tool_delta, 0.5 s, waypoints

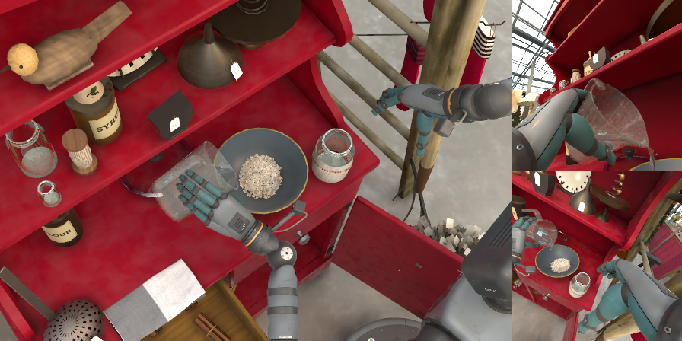R 318 1142 647, -19 97 -13, -64 -2 77, 96, tips 15 -12 123, 21 106 124, 4 107 126, -12 107 122, -28 105 102. L -68 1294 594, -66 26 70, 45 89 9, 96, tips 15 14 122, 21 -110 122, 4 -108 125, -12 -104 122, -28 -101 104. Camera 1446, 3 90 44, 100 -3 0

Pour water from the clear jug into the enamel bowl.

R500500500500500500500t500499500i500501500m500500500r499500500l500500500 L504499498504499511497t496465503i500523505m500517501r500507501l500499499
